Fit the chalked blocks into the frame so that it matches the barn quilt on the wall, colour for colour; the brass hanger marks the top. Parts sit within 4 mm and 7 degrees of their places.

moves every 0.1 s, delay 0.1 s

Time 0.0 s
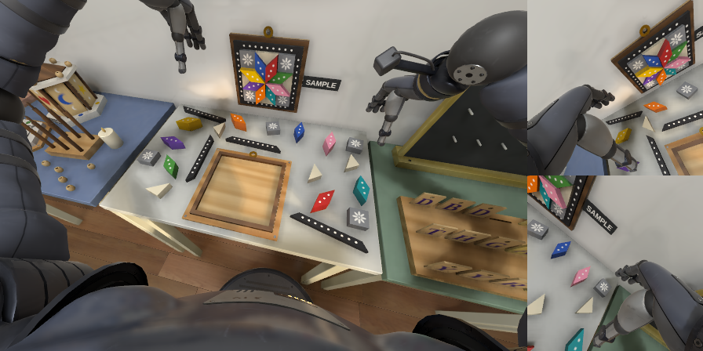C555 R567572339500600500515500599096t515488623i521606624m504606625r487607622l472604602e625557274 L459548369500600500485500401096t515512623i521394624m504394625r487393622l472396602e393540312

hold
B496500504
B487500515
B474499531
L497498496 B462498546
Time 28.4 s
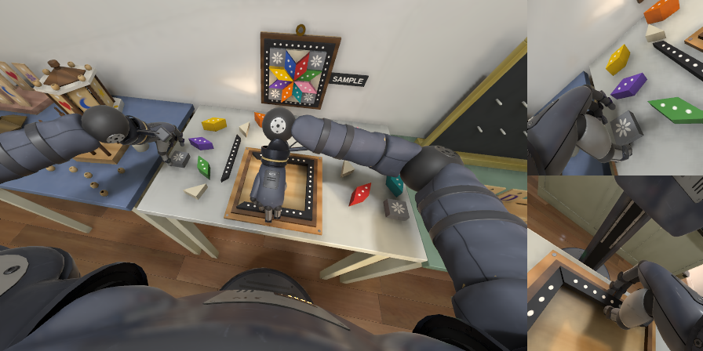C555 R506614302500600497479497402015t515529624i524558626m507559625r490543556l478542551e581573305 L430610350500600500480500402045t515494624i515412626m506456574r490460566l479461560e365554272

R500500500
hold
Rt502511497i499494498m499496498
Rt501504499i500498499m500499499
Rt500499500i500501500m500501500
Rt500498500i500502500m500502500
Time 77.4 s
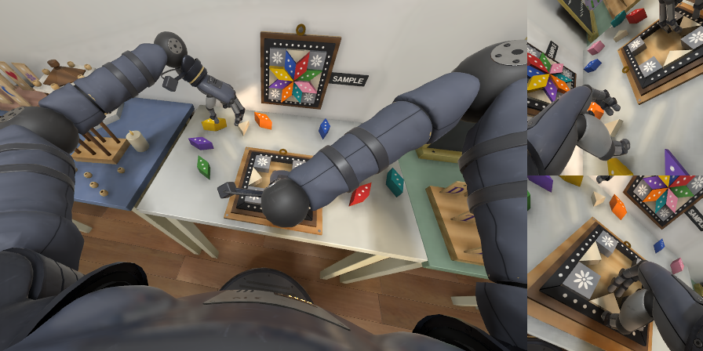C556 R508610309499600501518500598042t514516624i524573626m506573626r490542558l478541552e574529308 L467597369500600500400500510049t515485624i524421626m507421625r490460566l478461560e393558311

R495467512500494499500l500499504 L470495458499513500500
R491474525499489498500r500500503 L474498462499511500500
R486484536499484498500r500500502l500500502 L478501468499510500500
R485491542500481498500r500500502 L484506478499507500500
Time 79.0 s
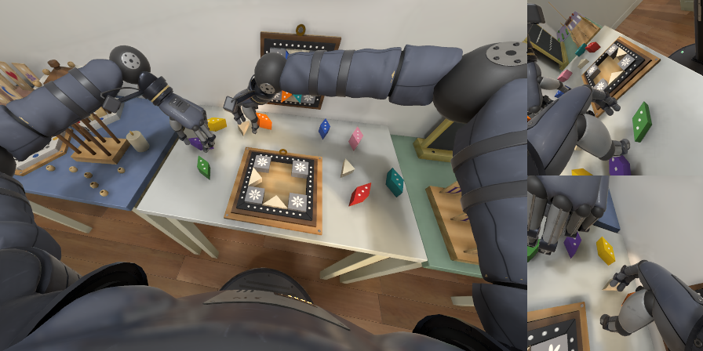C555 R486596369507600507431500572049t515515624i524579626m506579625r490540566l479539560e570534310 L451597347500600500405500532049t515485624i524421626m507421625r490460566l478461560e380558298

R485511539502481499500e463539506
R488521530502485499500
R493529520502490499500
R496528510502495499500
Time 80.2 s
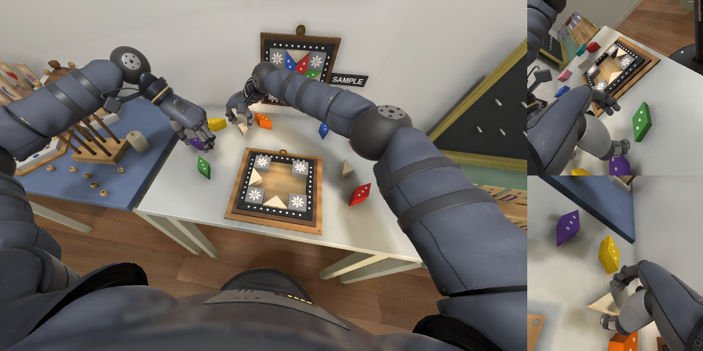C555 R480612388507599512412500548045t515517624i524577626m506577625r490540566l479539560e550556313 L451598347500600500405500532049t515485624i524421626m507421625r490460566l478461560e380558298

R500510499t500504500i500494500m500495500
R500505500500499500500t500504500i500494500m500495500
R500501500t500504500i500494500m500495500
Rt500504500i500494500m500495500
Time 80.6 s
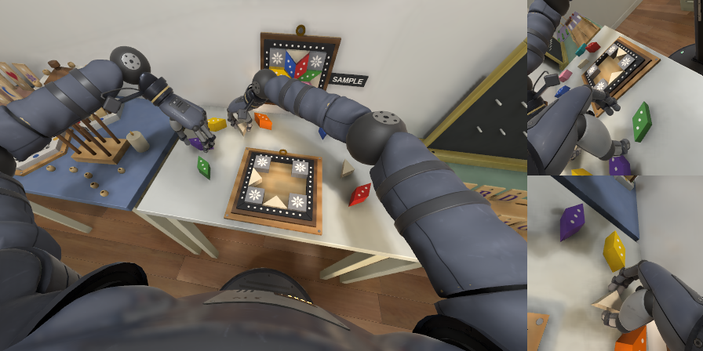C555 R480616388507599512412500547033t515522624i524569626m506570625r490540566l479539560e550559312 L451598347500600500405500532049t515485624i524421626m507421625r490460566l478461560e380558298

Rt500504500i500494500m500495500
Rt500505500i500494500m500495500
Rt499500500i500494500m500499500
Rt500503499i500498499m500498499
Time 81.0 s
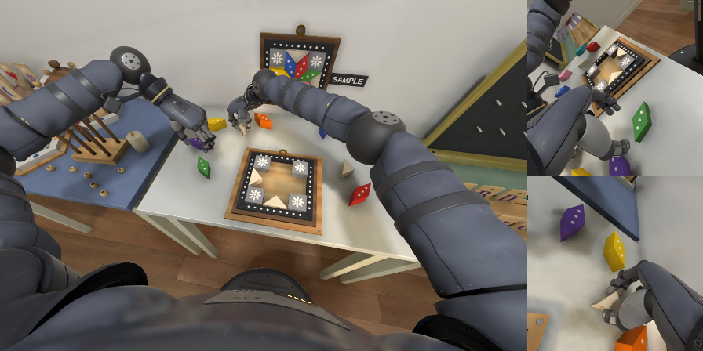C555 R480616387507599512412500547026t515524625i524563626m506566626r490540566l479539560e549559312 L451598347500600500405500532049t515485624i524421626m507421625r490460566l478461560e380558298

Rt500508498i499497499m500496498r500500499l500500499
Rt501514497i499497498m500494498r500500497l500500497
Rt501511498m500495498
Rr500500497
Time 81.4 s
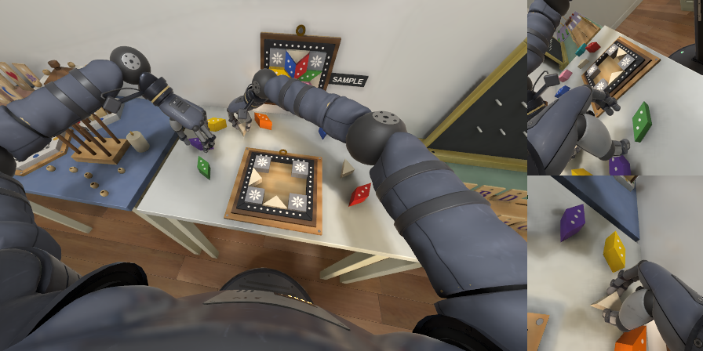C555 R480616387507599512412500547024t515525624i524562625m506566625r490540564l479540558e550559312 L451598347500600500405500532049t515485624i524421626m507421625r490460566l478461560e380558298

Rr500500497l501501498
R500498500t500509498l501501498
R500490500r500500497l501501498
R500480499r500500497l500500498
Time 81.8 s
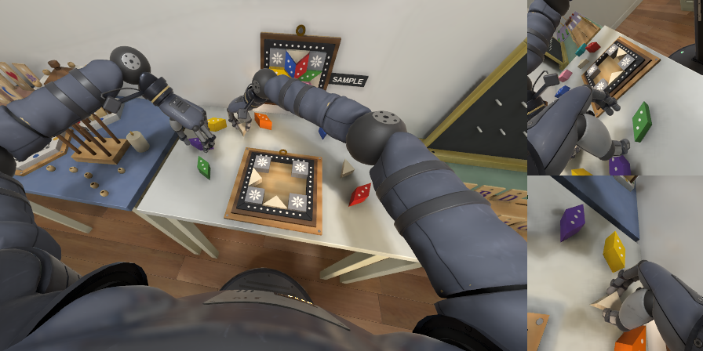C556 R480614387507599512412500547024t516525624i524562625m506566625r490540561l479540555e550558312 L451598347500600500405500532049t515485624i524421626m507421625r490460566l478461560e380558298

R501468498
R504461495r500501497l500500498e513475502
R514466483500499500500 Le499499499
R524478468
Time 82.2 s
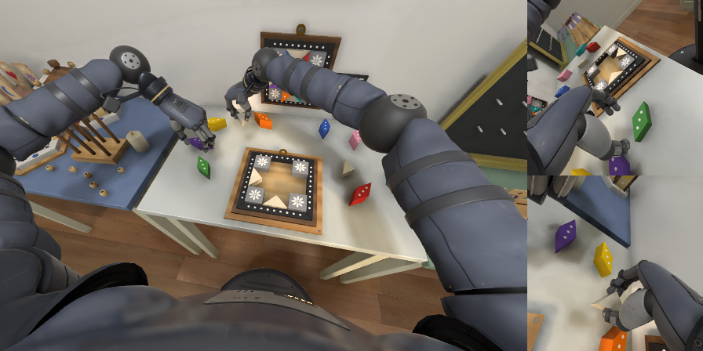C555 R481601386507599513412500547024t516525624i524562625m506566625r490541558l479540553e553551313 L451597347500600500405500532049t515485624i524421626m507421625r490460566l478461560e380558298

R532487459499498500500t500510498i499496499m500494498r500501499l500501498
R535492454499497500500t500511497i499495499 L501500499
R534495454499497500500t501513497m500493498r500501499
R533497453499497500500r499501499
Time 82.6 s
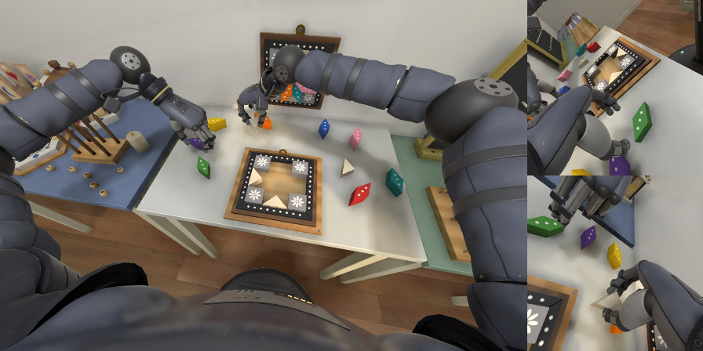C555 R493596368506599513410500544024t515526624i524562625m507566625r490542557l478541551e576544310 L451597347500600500405500532049t515485624i524421626m507421625r490460566l478461560e380558298

R534499453499497500500i499494498
R535500453499497500500r500501499e547496476
R535502453499497500500e543496474
R534503453499497500500e542498471
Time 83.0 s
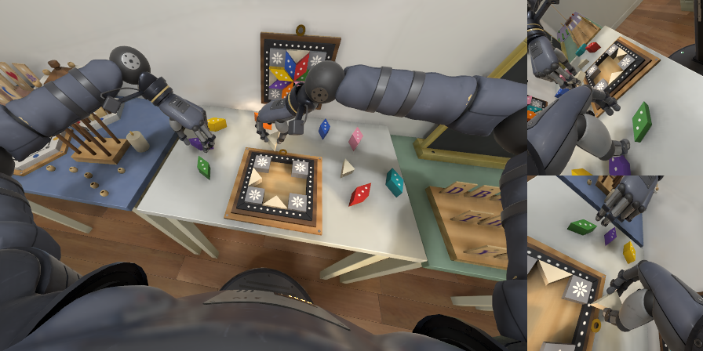C555 R508596349506599513409500541023t516526624i524562625m507566626r490543556l478542551e597541301 L451598347500600500405500532049t515485624i524421626m507421625r490460566l478461560e380558298

R534506454499497500500e539501469
R533508455499497499500
R530512459499497499500
R525516466
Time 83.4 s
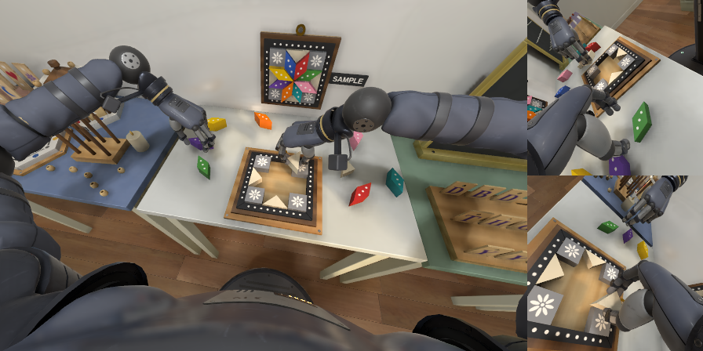C555 R522598329505599513407500537023t516526624i524562625m507566626r490543556l478542551e614541288 L451597347500600500405500532049t515485624i524421626m507421625r490460566l478461560e380558298

R515520479500498500500
R506520492t500511498i499496499
R501514499t500510498i499497499m499494498
Rt500509498
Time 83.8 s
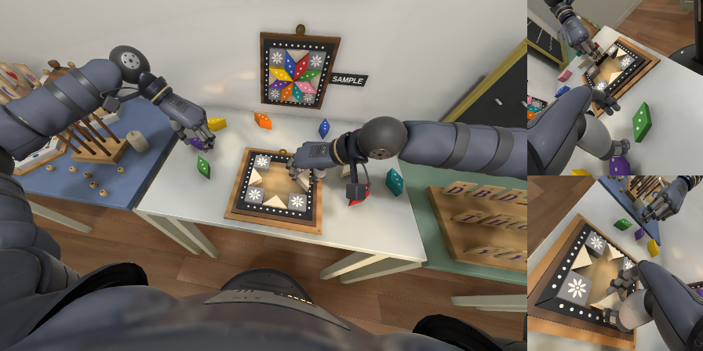C555 R527606322505599513406500535024t516525624i524562625m507566626r490543556l478542551e621546280 L451597347500600500405500532049t515485624i524421626m507421625r490460566l478461560e380558298

R500500500499500500500
hold
hold
R500503500500499500500
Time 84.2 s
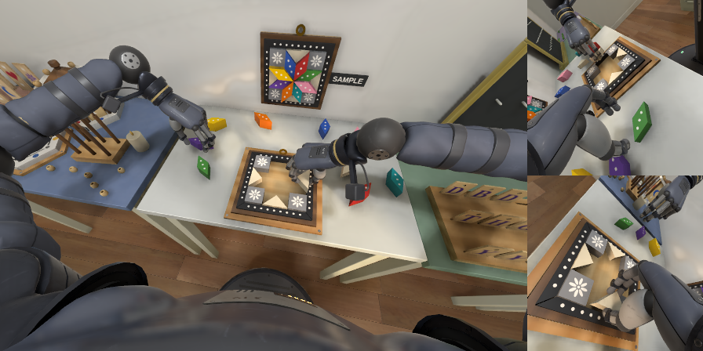C555 R527606322505599512406501535024t516526624i524562625m506566626r490543556l478542551e621546280 L451597347500600500405500532049t515485624i524421626m507421625r490460566l478461560e380558298

R500505500500498500500
R500507500
R500509500500499501500
R500510500
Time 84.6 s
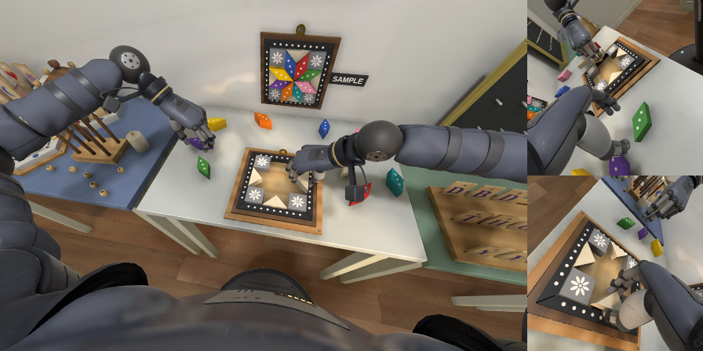C555 R527608322505599512406500533024t516526624i524562625m506566626r490543556l478542551e621547280 L451597347500600500405500532049t515485624i524421626m507421625r490460566l478461560e380558298

R500509500
R500506500
R501504500
R501503499
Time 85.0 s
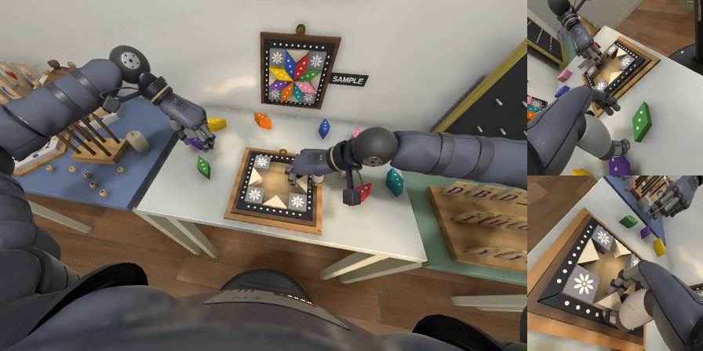C555 R527612322504599512405500532024t516526624i524562625m506566626r490543556l478542551e621549280 L451597347500600500405500532049t515485624i524421626m507421625r490460566l478461560e380558298

R501502499
hold
hold
Rt499507498i499497499m501496498 L507494499
Rt500502500i500499500m500498500 L515489499t500495500i500503500m500502500r500500499l501500499
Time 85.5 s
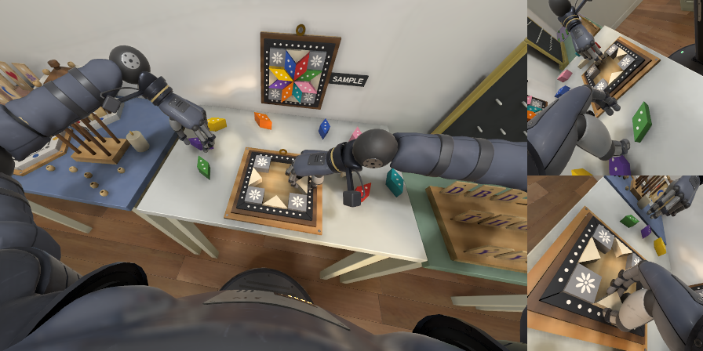C555 R527612322504599512405500532024t516526624i524562625m506566626r490543556l478542551e621550280 L451597347500600500405500532049t515485624i524421626m507421625r490460566l478461560e380558298

Rt500499500i500501500m500501500 L528489498t500498500i500502500r499500500l501500500
Rt500498500i500502500m499502500 L540493498t500495500i500503500
Rt500497500i500504500m500503500 L550495497t500501500i500500499r500500501e524499525
R501499501t500496500i500505500m500504500 L555497497500501500500i500499500e527498526
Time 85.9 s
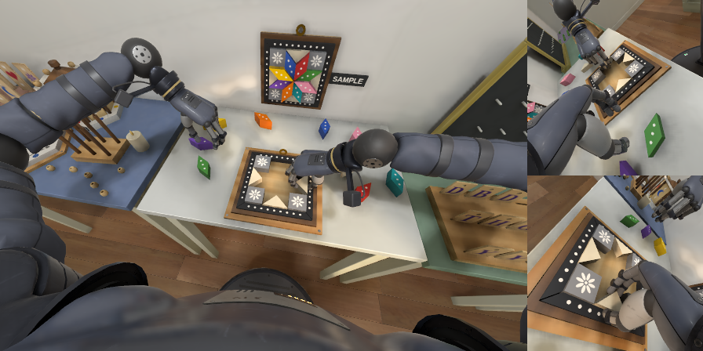C555 R527612322504599512405500533027t515524624i524564625m505568626r490543556l478542551e621550280 L465593346500600500405500532044t515482624i524424626m507423625r490460566l479461560e387557306

R501491500t500492500i500511500m500507500r500498504l500499504 L556499496i500499500
R501482500t500496500i500509500m501505500r500499503l500499503 L557500496
R503473499499500500500r500498507l501498506e504483495 L557501496
R509468497498501500500t500501500r500499504l500499503 L556502496
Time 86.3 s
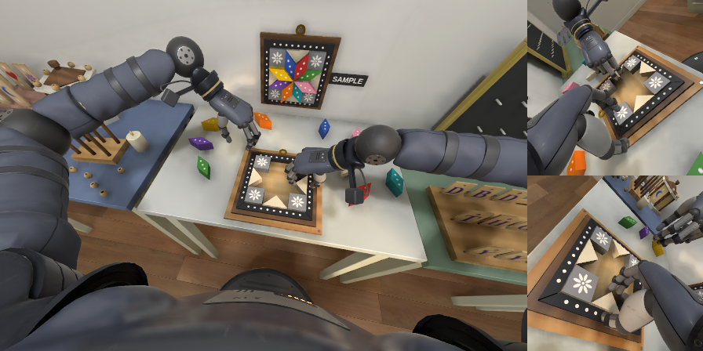C555 R528608322504599512405500533042t515518624i524574625m506574626r490541559l478541554e622546279 L488593344500600500406500533046t515484624i524423625m507423625r490460566l479461560e402558318

R524472492497502501500 L556503496500501499500e541499521
R539480487497503501500r500500502l500500502 L557504496
R548486484497504501500 L558504496
R550490483497504501500r500500502 L557504496
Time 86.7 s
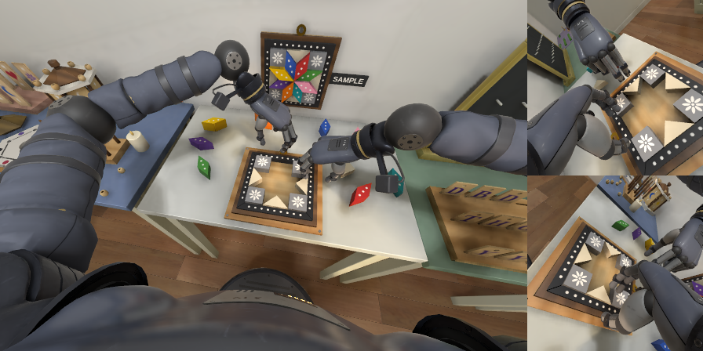C555 R540597318503600508407500536041t515519624i524575625m506574626r490540563l478539557e631543264 L513595343500600499406500534046t515484624i524423625m507423625r490460566l479461560e422558326

R549492483497503501500r500500502l501500502 L556505496501501500500e550497511
R549494483497503501500 L555506496
R549496484497504501500r500500502 L556507496
R549499484497504501500 L556508496
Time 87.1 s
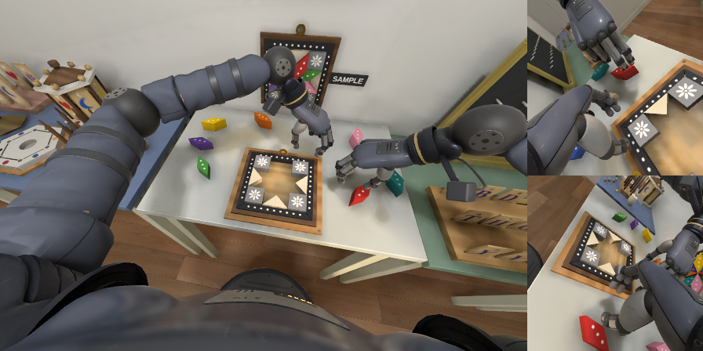C555 R558594311502600505408500540041t515519624i524575625m506574626r490540565l479539559e637545246 L534596341499600500406500535046t515484624i524423625m507423625r490460566l479461560e438557329

R543502486497503501500 L555510496
R536505488497503500500 L553513497500501499500e552501492
R525508492 L545517497e547496492
R515510496499501500500 L535519499e536497491
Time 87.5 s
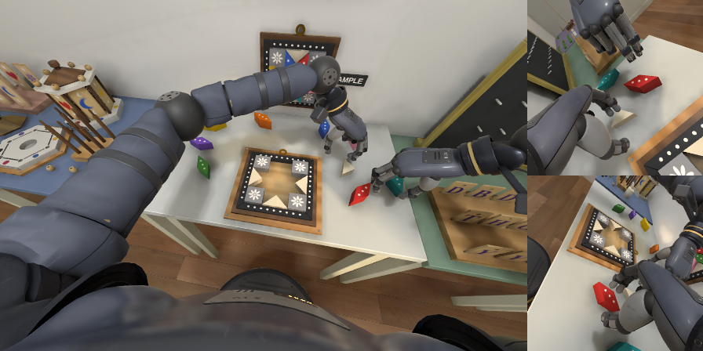C555 R576595305500600501411500545041t515519624i524575625m506574626r490540566l479539559e638548228 L557601339500600499407500536046t515484624i524423625m507423625r490460566l479461560e461559327

R506507498 L519521500
L505519500
L499512500
hold
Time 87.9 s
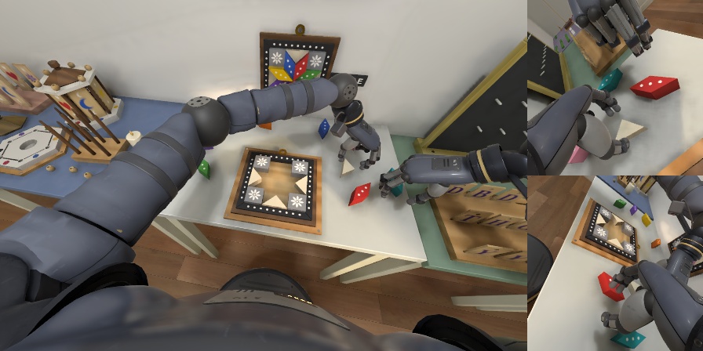C555 R580597304500600500411500545041t515519624i524575625m506574626r490540566l479539559e638549224 L567609339500600499407500536046t515484624i524423625m507423625r490460566l479461560e471560324

L500500500
hold
R500500500 L499501500t500496500i500504500m500504500
L499507500t500495500i500505500m500505500
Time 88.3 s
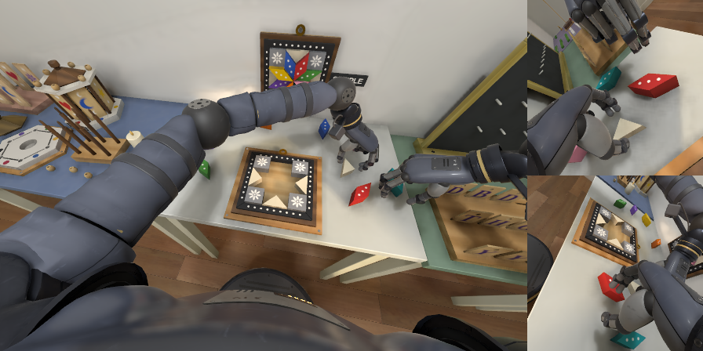C555 R580597304500600500411500545041t515519624i524575625m506574626r490540566l479539559e638549225 L567610339500600500407500536046t515484624i524423625m507423625r490460566l479461560e471561324

L499512500t500495500i500505500
L500513500t500495500i500505500m500505500
L500509500t500496500i500505500m500505500
L500505500t500496500i500505500
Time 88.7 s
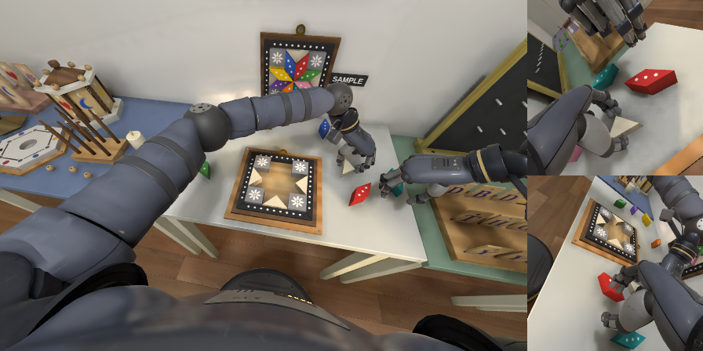C555 R580597304500600500411500545041t515519624i524575625m506574626r490540566l479539559e638549224 L567614339500600500407500536035t515479624i524428625m506428625r490460566l479461560e471563324

Lt500496500i500505500m500505500
Lt500496500i500505500m500505500
Lt500495500i500505500
Lt500498500i500501500m500501500
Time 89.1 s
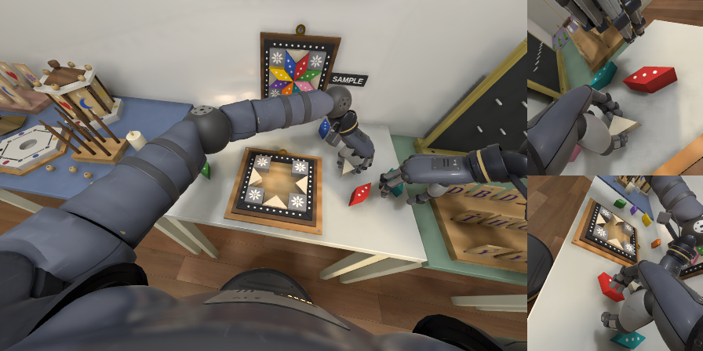C555 R580597304500600500411500545041t515519624i524575625m506574626r490540566l479539559e638549225 L567615339500600500407500536026t515475625i524434626m506434625r490460566l479461560e471564324

Lt500492498i499502499m500502499r500500498l500499499
Lt501488496i499505498m500504498r500500497l500500497
Lt501486496i499506498m500505498l501500497
Li499508498m499507498r500500497l501500497
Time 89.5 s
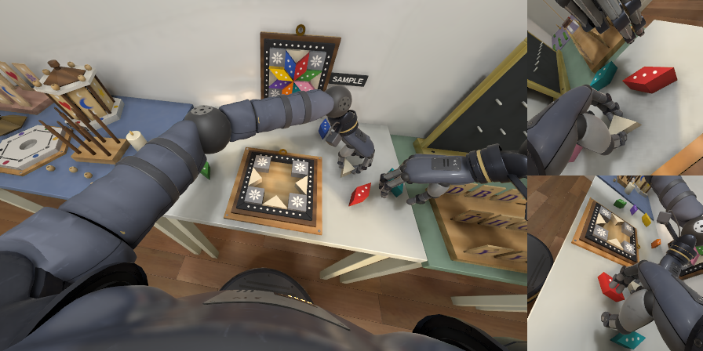C555 R580597304500600500411500545041t515519624i524575625m506574626r490540566l479539559e638549224 L567615339500600500407500536023t515473624i524435625m506434625r490460564l479461558e471564324

Lr500500497l501499497
hold
Lm500506498r500500497l500500498
L500498500r500500497l500500498
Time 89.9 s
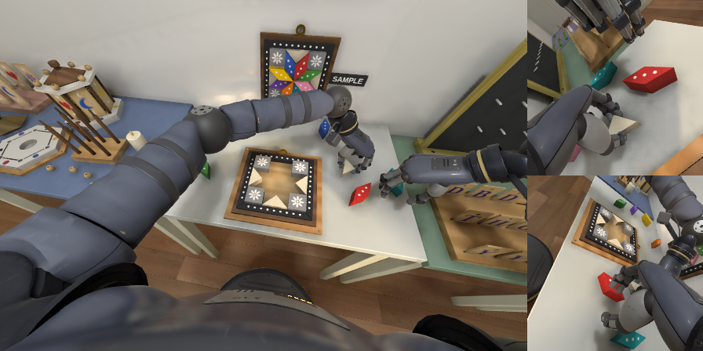C555 R580597304500600500411500545041t515519624i524575625m506574626r490540566l479539559e638549224 L567615339500600500407500536022t515473624i524435625m506435625r490460561l479460555e471564324

L500490500
L500480500r500499497l500499498
L499469500500501501500
L496464500500503501500e498477503
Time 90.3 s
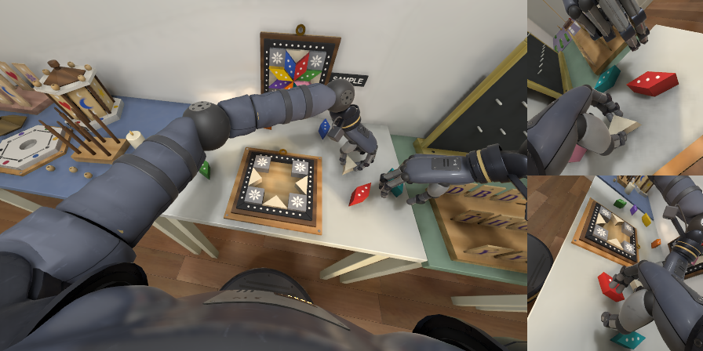C555 R580597304500600500411500545041t515519624i524575625m506574626r490540566l479539559e638549224 L567610339500600500407500536022t515473624i524435625m506435625r491459558l479460552e471562324

L488471500500509500500e494481504
L479482501500515500500r499499499l500499499e490486504
L475491502500519500500e491493503
L474495503500519500500e494498503
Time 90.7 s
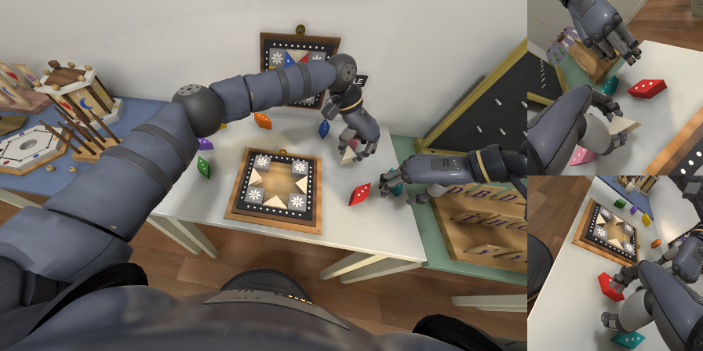C555 R580598304500600500411500545041t515519624i524575625m506574626r490540566l479539559e638549225 L561599339500600500414500550022t515473624i524435625m506435625r490459557l479459551e469554326

L475497502499519500500e495500502
L474497502499519500500r500498499
L474498502500520500500
L474499502500519501500
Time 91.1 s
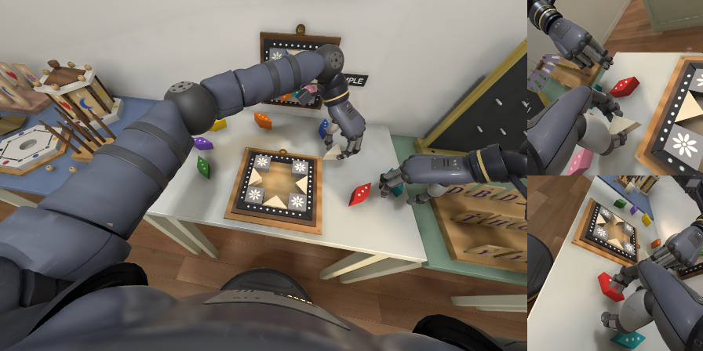C555 R580597304500600500411500545041t515519624i524575625m506574626r490540566l479539559e638549224 L550598340501600500431500573022t515473624i524435625m506435625r490457556l478458551e465553327

L475500502500519501500e497494501
L475499502500519500500e496491502
L475499502500519500500e497493502
L475501501500519501500
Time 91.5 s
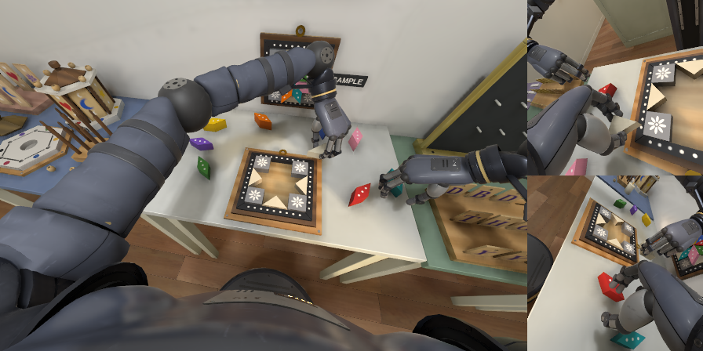C555 R580598304500600500411500545041t515519624i524575625m506574626r490540566l479539559e638549225 L539598341501600500454500589022t515473624i524435625m506435625r490457556l478458551e463552327

L475501502500519501500
L474501502499519501500
L474502502499519500500
L475503502500519500500
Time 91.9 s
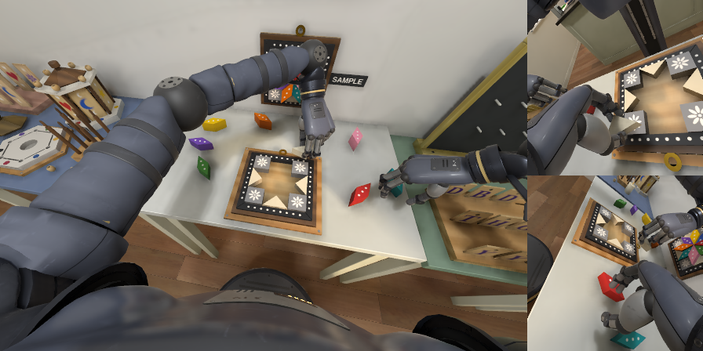C555 R580598304500600500411500545041t515519624i524575625m506574626r490540566l479539559e638549224 L528598342500600499481501598022t515473624i524435625m506435625r490457556l478458551e461552328

L475504501500519501500
L475505501500519501500e493496502
L478508502500517501500e493495501
L482510502500514500500e493493501
